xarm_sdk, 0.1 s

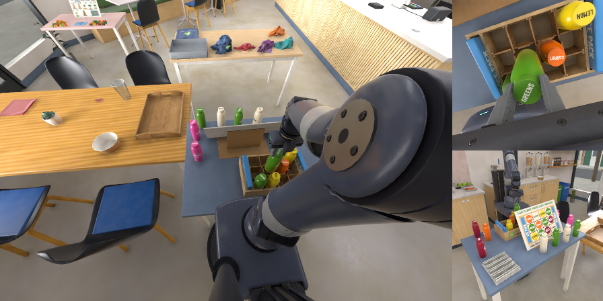R 305 -97 1086, 0 0 -100, -2 -100 0, 35. Base. Head -6 57. Camera 9 146 1602, 54 -6 -84, -11 -99 0
arm.set_servo_cartesian([304.9, -97.3, 1085.6, 179.8, 0.3, -1.0])
arm.set_gripper_position(272)
base.move(0.0, 0.0, 0.0)
head.move(-6.2, 57.2)

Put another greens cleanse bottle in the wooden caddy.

arm.set_servo_cartesian([304.3, -96.9, 1064.2, 179.8, 0.3, -1.0])
arm.set_gripper_position(4)
base.move(0.0, -0.1, 0.0)
